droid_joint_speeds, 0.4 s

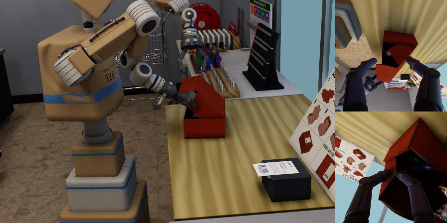R joints 127 -13 -125 135 -79 -39 118, 424 -105 129, 80 8 -60, -36 85 -37, 0, tips 0 -7 145, 0 8 147. L joints 131 38 -116 105 -50 33 -2, 416 160 203, 7 -46 -89, 99 17 -1, 68, tips 0 43 146, 0 -41 147. Torso joints 424. Base. Camera 511 -1633 669, -11 93 -34, 99 10 -7

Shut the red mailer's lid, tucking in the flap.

[0.00, -0.01, 0.00, 0.00, -0.01, 0.00, 0.01, 1.00, 0.000, -0.002, 0.002, 0.000, -0.003, -0.003, -0.18, -0.80, -0.14, -1.09, -0.10, 0.92, -0.42, 0.45, 0.000, 0.000, 0.000, 0.000, 0.000, 0.000, 0.000, 0.000, 0.000, 0.000]
